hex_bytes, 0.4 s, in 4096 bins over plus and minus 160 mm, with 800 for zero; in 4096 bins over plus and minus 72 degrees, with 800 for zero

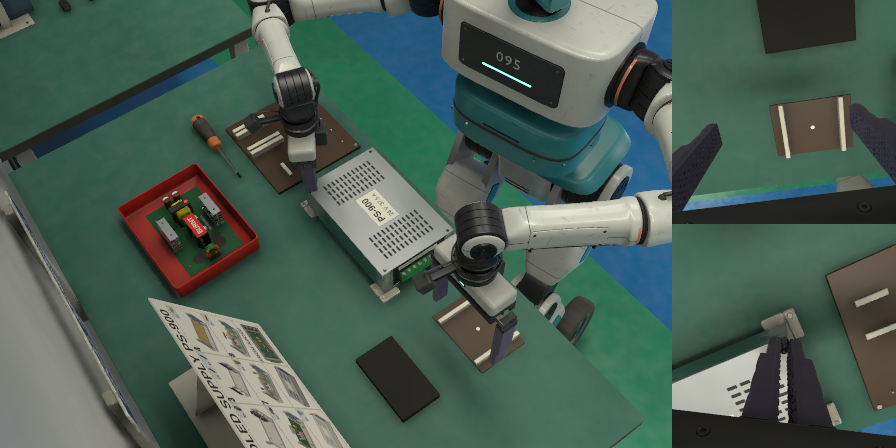R -143 1183 944, 0 100 0, -4 0 100, 8. L 123 1099 576, 0 100 0, -56 0 83, 128. Base. Camera 1267, -6 81 58, 100 8 0

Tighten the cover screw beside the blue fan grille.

7FD7FD7FB803803DBEFFF800800800800800800000800800800
